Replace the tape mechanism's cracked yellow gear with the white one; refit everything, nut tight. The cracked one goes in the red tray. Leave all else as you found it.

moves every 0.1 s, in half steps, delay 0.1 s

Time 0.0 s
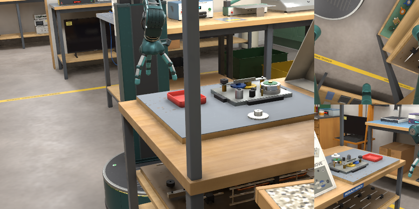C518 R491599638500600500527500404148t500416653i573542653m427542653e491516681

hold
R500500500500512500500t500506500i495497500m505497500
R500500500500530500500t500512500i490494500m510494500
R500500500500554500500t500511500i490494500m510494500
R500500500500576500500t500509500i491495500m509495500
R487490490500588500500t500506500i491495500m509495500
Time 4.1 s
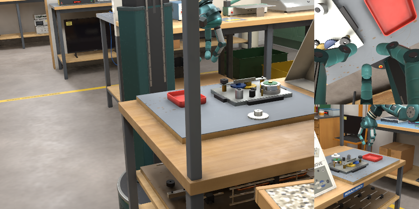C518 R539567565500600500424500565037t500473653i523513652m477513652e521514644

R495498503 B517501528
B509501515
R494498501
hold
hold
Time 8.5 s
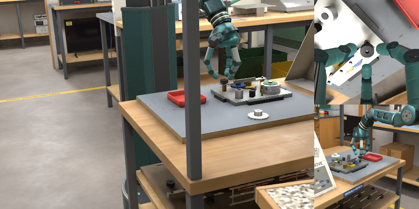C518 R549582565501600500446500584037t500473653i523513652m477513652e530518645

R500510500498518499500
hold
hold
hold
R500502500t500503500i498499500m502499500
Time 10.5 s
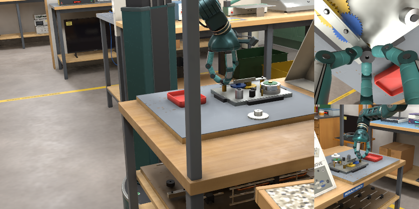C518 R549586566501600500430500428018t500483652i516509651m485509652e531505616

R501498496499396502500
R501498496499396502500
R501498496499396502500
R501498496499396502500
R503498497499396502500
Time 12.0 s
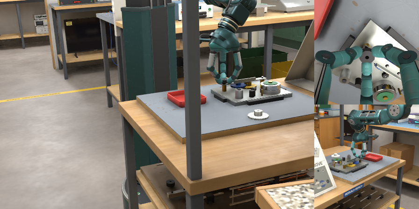C518 R549585565500600502584499554018t500483652i516509651m485509652e541513632

R502498501496396499500
R502498501498400499500
R502498501496406499500
R500498500496426499500
R500498500496462499500
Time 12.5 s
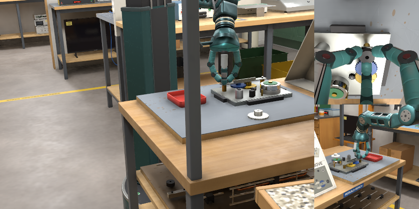C518 R549585565500600501509499600018t500483652i516509651m485509652e533518645

hold
hold
R500498500498504499500t500525485i471483479m529483478
R500498500500506500500t500510496i488493494m512493494
Rt500499500i500500501m500500501
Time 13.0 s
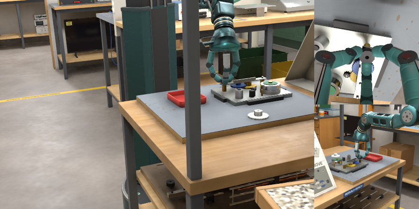C518 R549585565500600500501500600018t500483652i516509652m485509652e532518646

R500496500500506500500t500499500i501500500m499500500
R500494500500530500500t500499499i501501499m499501499
R500492500500558500500t500499499i501501499m499501499
R503492499500582500500t500497499i503502499m497501499
R503496499500600500500
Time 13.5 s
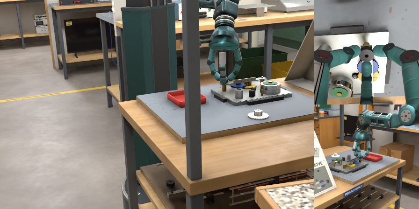C518 R549584566500600500532500595025t500479652i518511652m482510652e534518645

R501498498500610500500t500497500i501501500
R501498498500612500500
R501500498502614501500i500500501m499501501
R501500498502614501500
R501498498502614501500i501500501
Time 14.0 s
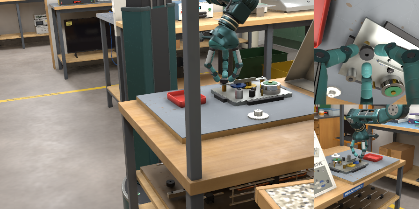C518 R549584565501600499598500520030t500476652i520512652m480512652e541512631

R500498500502614501500
R502500501503614499500
R500500500503616499500
R500498500501616498500
R499498502501614498500
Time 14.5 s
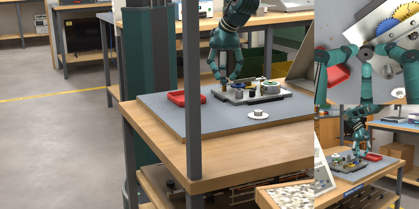C518 R549584565499600499563500422031t500476652i521512653m479512653e544498610

R499500502501614498500
R500498500501614498500
R500500500501614498500
R500500500499614497500
R500500500499616497500
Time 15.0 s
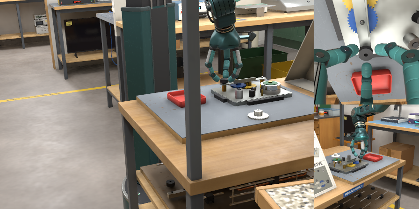C518 R549583565499600500462500408031t500476652i521512653m479512653e536497607

R499502502499616497500
R500502500498614499500
R500500500498614499500
R500500500498614499500
R500500500496614499500
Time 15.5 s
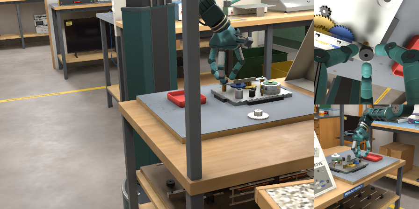C518 R549584565499600501400499491031t500476652i521512653m479512653e529511626

R500500500496616499500
R499500502497612501500
R500504500497596501500
R503508499496576501500
R501506496497544501500
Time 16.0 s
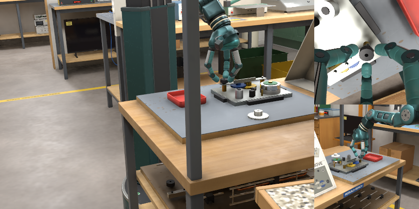C518 R549584566500600501439500579031t500476652i521512653m479512653e530517643

R501502498
R500500500498502499500
hold
hold
R500502500t500501501i498499500m502499500
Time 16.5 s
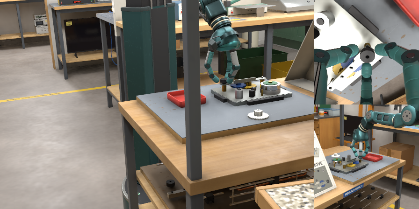C518 R549585565501600499449501586031t500476652i521512653m479512653e530518646

R500504500t500504501i495497500m505497500
R500502500502496501500t500505500
R500500500502486501500t500506500i495497500m505497500
R500500500500454500500t500506500i499500500m501500500
R500500500500422500500t500503499i495497498m504497498
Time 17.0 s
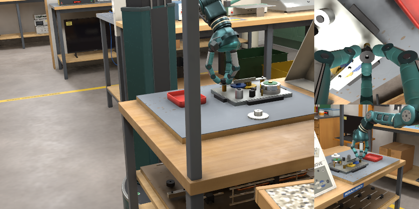C518 R549585566500600500441500581023t500481653i517510653m483510653e530518645

R500502500500404500500t500512493i482490490m517490490
R498502499500396500500t500522487i471484480m528484481
R498500499500394500500t500526484i467481475m532481476
R499498497500394500500t500525485i468482476
R499498497500394500500
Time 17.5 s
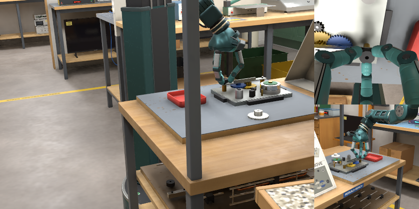C518 R549585566500600499400500501018t500483652i516509652m484509652e529514632

R499498497502394501500
R499498497502394501500
R499498496502394501500
R499498496500396500500
R501498496499394502500
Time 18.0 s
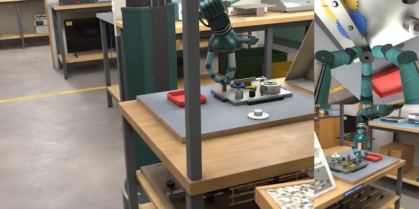C518 R549585566501600500445500417018t500483652i515509652m484509652e532502613

R501498496499392502500
R501498496499392502500
R501498496499394502500
R501498496499394502500
R501498496497394501500
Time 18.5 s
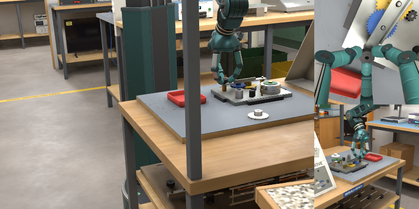C518 R549585566501600501541500409018t500483652i515509652m485509652e542491602

R501498496497392501500
R503498497497392501500
R503498497497392501500
R503498497496392501500
R503498499496392501500
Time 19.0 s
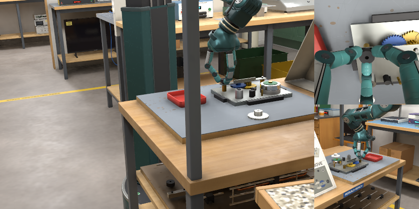C518 R549585566501600502599499485018t500483652i515509652m485509652e544504619

R503498499496394501500
R503498499497394501500
R503498499497392501500
R503498499496392499500
R502498501496396499500
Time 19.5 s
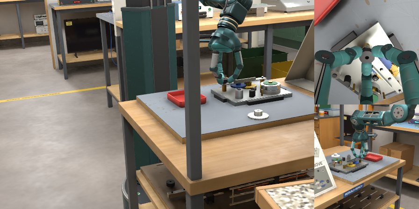C518 R549585566500600502566499575018t500483652i516509652m485509652e538515637

R502498501496400499500
R503498499496428499500
R501498498496468499500
hold
hold
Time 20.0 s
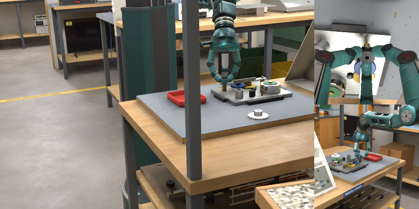C518 R549585566500600500510500600018t500483652i516509652m485509652e533518645

hold
hold
R503496499
hold
R501496498500498500500
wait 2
R501496498498504499500t500518490i476487485m523487485
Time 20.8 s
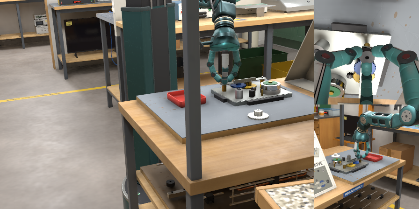C518 R549585565500600500509500600018t500483652i516509652m485509652e533518646

R501496498498506499500t500505498i493496497m507496497
R503496499500504500500t500499500i501500500m499500500
R503494499500506500500t500499500
R500492500500528500500t500498499i501500499m499501499
R499492502502556501500t500498500i500500499m498501500
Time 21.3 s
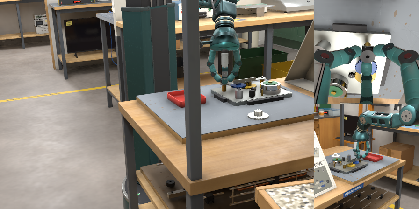C518 R549584565500600500514500599023t500482652i519511653m483510653e533518646

R501496503502584501500t500497500i502501499m497502500
R502498501500604500500
R501498498500612500500t500498500
R500500500502612501500t500498500
R500500500502612501500
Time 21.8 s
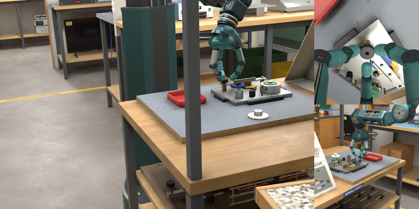C518 R550583565501600499581500559029t500478652i520512652m480512652e539514636

R499500502502612501500
R499500502502614501500
R499500502502612501500t500499500
R498500499503612499500
R497500501503612499500
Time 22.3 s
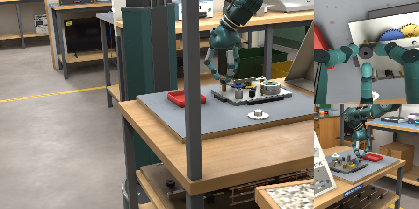C518 R550583565500600499590500457030t500477652i520512652m479512652e545503617

R499500502503612499500
R499500502503612499500
R500498500501612498500
R500498500499612497500
R499500502499612497500
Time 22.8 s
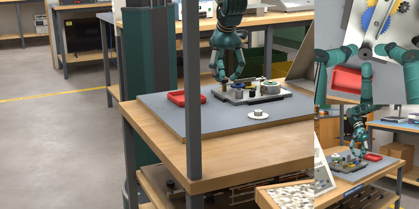C518 R550583565499600500507500400031t500476652i521512652m479512652e540494605

R497502501501612498500
R497502501501612498500
R499502502498612499500
R499500502498612499500
R499500502498612499500
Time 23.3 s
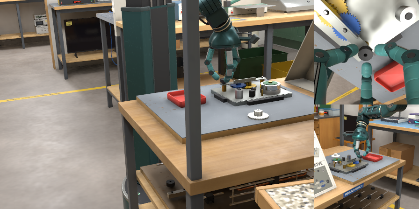C518 R549583565499600500416499446031t500476652i521512652m479512652e531506618

R499500502498614499500
R502502501498610499500
R502506501498592499500
R500508500498570499500
R500506500497540501500
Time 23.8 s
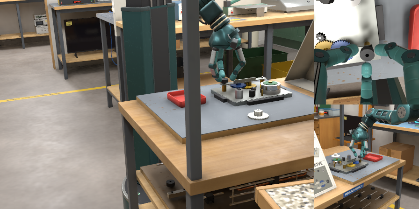C518 R550583565500600501409500542031t500476652i521512652m479512652e529516637

R500502500497514501500
hold
hold
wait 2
R499502502
hold
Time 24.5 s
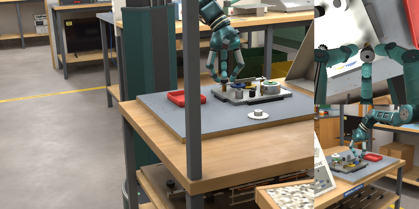C518 R550584565500600500419500558031t500476652i521512652m479512652e529517641

R499502502
hold
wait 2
R500502500t500504500i497498500m504498500
R500504500
R500502500500496500500i497498500m504498500
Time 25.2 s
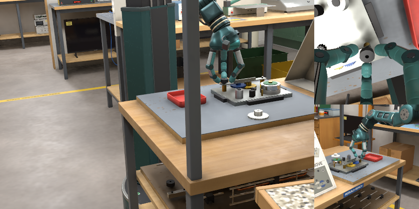C518 R549585566500600500418500558030t500477652i520512652m480511652e529517641

R500500500500486500500t500504501i497498501m504497500
R500500500500452500500i501500501m501500500
R500500500500416500500t500500499i499499499m502499499
R499500497502400501500t500509494i486492492m514492492
R499500497502396501500t500519489i474485483m525486483
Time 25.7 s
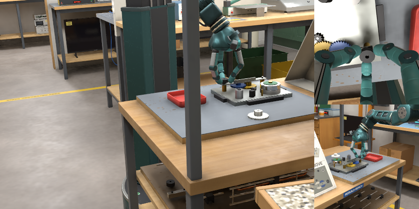C518 R549585566500600499403500526024t500480653i519511653m483510653e529515635

R501498498500396500500t500525486i468482477m531482477
R501498498500398500500i470483478
R501498498502398501500
R501496498502396501500
R501498498502396501500
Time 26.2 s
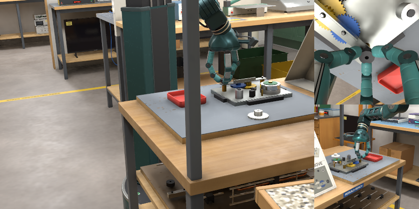C518 R549585566500600499424499435019t500482651i516509651m485509651e531505616

R501498498502396501500
R503496499500396500500
R503496499499396502500
R503498499499396502500
R503498499499396502500
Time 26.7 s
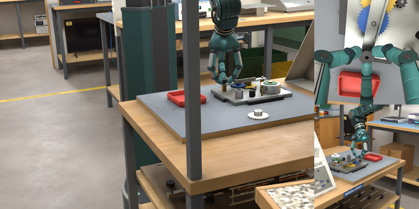C518 R549585566501600500512500401019t500482651i516509651m485509651e540492603

R503496499499396502500
R503498499497396501500
R503498499497396501500
R503498499497394501500
R503498499497394501500
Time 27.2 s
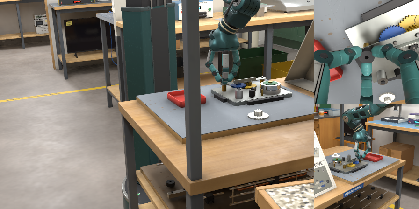C518 R549585566501600501589500454019t500482651i516509651m485509651e545502615

R502498501497396501500
R502498501497396501500
R502498501498396499500
R500498500498396499500
R500498500498396499500
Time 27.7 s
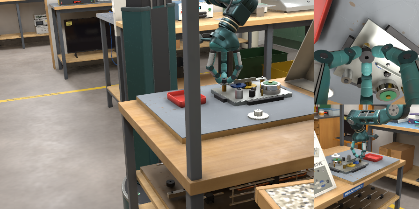C518 R549585566500600501587499549019t500482651i516509651m485509651e540513633

R500498500496396499500
R500496500496404499500
R500496500496440499500
R501496498496478499500
hold
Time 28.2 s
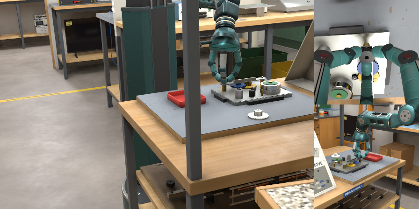C518 R549585566499600501522499598019t500482651i516509651m485509651e534517645

hold
R500496500498504499500t500518490i477487485m523486485
R500496500500506500500t500506497i492495496m508495496
R500496500500504500500t500499500i501500500m499500500
R500494500500506500500t500499500
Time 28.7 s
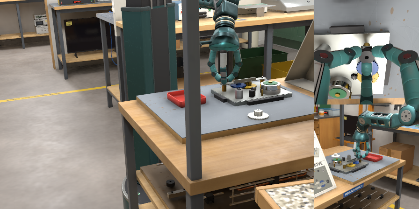C518 R549585566500600500522500598020t500482651i516509651m485509652e534518645

R500492500500528500500t500499500i501501500m499501500
R500492500500556500500t500498499
R500494500500584500500i501501499m499500499
R500498500500604500500t500499500
R501500498500612500500
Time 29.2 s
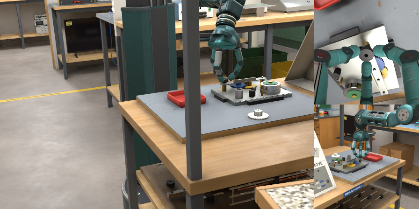C518 R549583566500600500559500581025t500479651i518510652m482510652e536516641

R501500498502612501500t500499501i501501501m498501501
R500498500502612501500i502501501m497501501
R500498500502612501500t500498501
R500500500502612501500
R499500502503612499500
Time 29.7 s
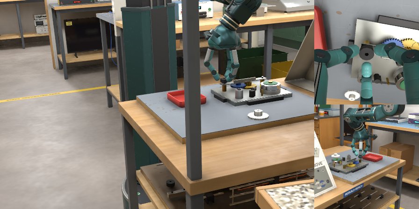C518 R549583565500600499599500488029t500477652i520512652m480511652e544507623

R499500502503612499500
R500500500503612499500
R498498499501614498500
R497498501501614498500
R499500502501612498500
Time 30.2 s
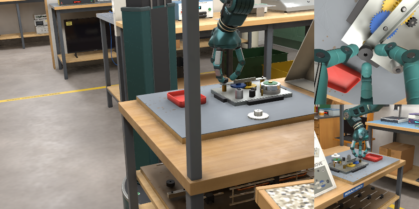C518 R549583565500600499538500407030t500476652i520512652m480512652e542495606

R500500500501614498500
R500500500501614498500
R500500500499612497500
R499502502498612499500
R499502502498612499500
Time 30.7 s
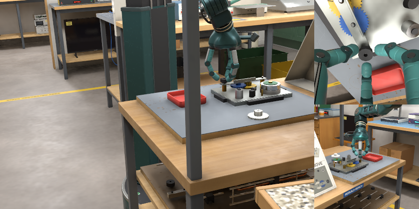C518 R549583565500600500437500422030t500476652i520512652m480512652e532503613

R499500502498612499500
R499500502498612499500
R500500500498614499500
R500502500498610499500
R500506500498594499500
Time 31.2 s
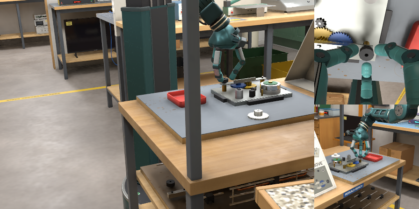C518 R549583566499600501402499518030t500476652i520512652m480512652e529514633

R500508500498572499500
R500506500497540501500
hold
hold
hold
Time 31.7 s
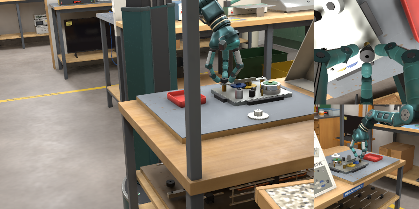C518 R549584566500600500425500567030t500476652i520512652m480512652e530517642

R500502500t500502500i499499500m502499500
Rt500505500i497498500m504498500
R500502500500496500500
R500502500500486500500t500505500i497498500m504498500
R498500499500452500500t500502500i497498500m500500501
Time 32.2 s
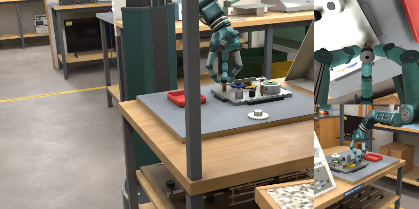C518 R549585566500600500423500564024t500481652i518511652m482510652e530517642

R498500499500416500500t500505498i494497498m507496497
R498502499500398500500t500515492i482490490m519489488
R500502500502396501500t500524486i473484480m530483478
R500500500502396501500t500525485i471483479m531482477
R498498499503396499500
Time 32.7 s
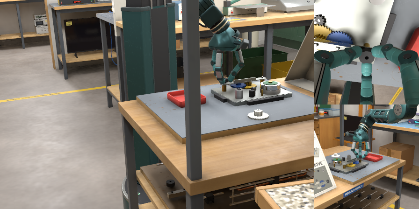C518 R549585566499600499401499488019t500483652i515509651m484509651e529513630

R499498497503396499500i472484480
R501498498500396500500
R501498498500396500500
R499498497502396501500
R499498497501396503500
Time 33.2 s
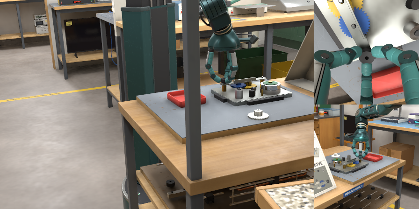C518 R549585566501600500454500411019t500483651i515509651m484509651e533501611

R501498498499396502500
R501496498499394502500
R501496498499394502500
R501498498499396502500
R501498498499396502500
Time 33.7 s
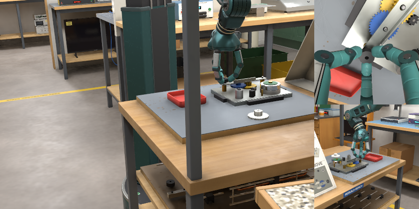C518 R549585566501600500549500413019t500483651i515509651m484509651e542494605

R501498498499396502500
R501498498497396501500
R501498498498396499500
R503498499497398501500
R503498499497398501500
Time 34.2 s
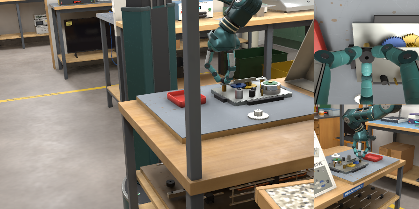C518 R549585566501600501600499492019t500483651i516509651m484509651e544506621

R503498499500396500500
R503498499500396500500
R502498501498396499500
R502498501498396499500
R500498500498404499500
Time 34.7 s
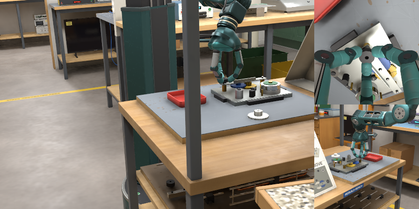C518 R549585566500600501562500579019t500483651i516509651m485509651e538515638

R500498500498442499500m529482478
R500498500498480499500m529482478
Rt500522488i475485483m527483481
Rt500517491i481489488m521486487
Rt500513494i485491492m516489491
R500498500500504500500t500505498i494497497m506496497
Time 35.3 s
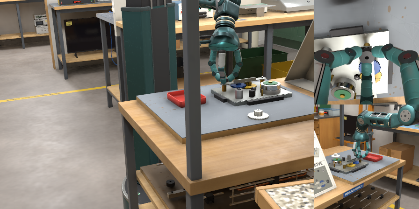C518 R549585566500600500530500595019t500483652i516509651m484509652e534517645

R502498501500506500500t500499500i499500500m500500499
R502498501i501500500m499500500
R500496500500506500500t500499499i501500499m499501499
R500494500500530500500t500498499i501501499m499501499
R500494500502558501500
